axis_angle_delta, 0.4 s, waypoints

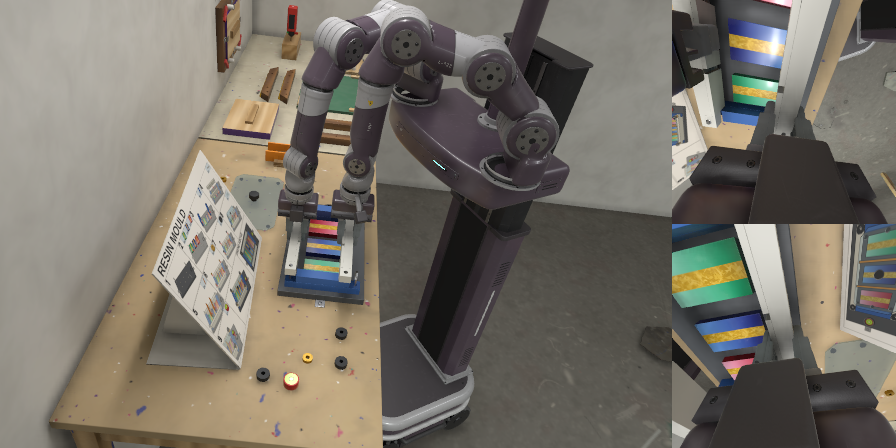R 415 -94 67, -3 -3 -100, 87 -49 -1, 25. L 336 25 127, 0 1 -100, -87 50 0, 25. Base. Camera 861 824 922, -41 -67 -62, -89 44 11

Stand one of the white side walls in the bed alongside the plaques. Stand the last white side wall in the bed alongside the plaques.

right position: -0.4 0.3 0.0; rotation: -0.91 0.41 0.00 0.4; gripper: 0.0
left position: 0.1 -0.1 0.1; gripper: 1.5
base: 0.0 0.0 0.0
